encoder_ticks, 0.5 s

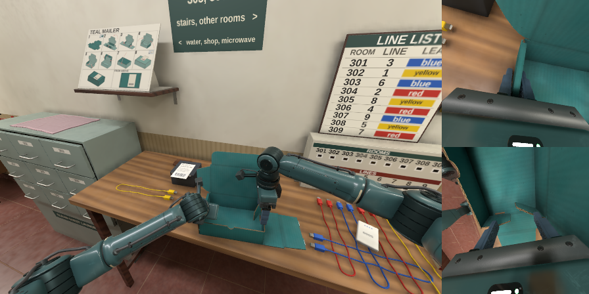R joints 76 32 -79 87 77 -92 -30, 508 -144 893, 2 -1 -100, 99 -10 2, 74. L joints 47 22 -63 97 18 -77 51, 554 58 842, 64 -7 -77, -18 -98 -6, 15. Torso joints 378. Base. Head 0 27. Camera 115 0 1337, 89 0 -45, 0 -100 0
2909,2408,1147,3042,2921,999,1709,74,2580,2295,1329,3150,2256,1168,2629,15,378,0,0,2048,2047,2355

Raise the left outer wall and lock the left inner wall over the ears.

2922,2420,1161,3067,2941,969,1742,79,2567,2299,1330,3152,2241,1190,2645,15,375,0,0,2048,2047,2355
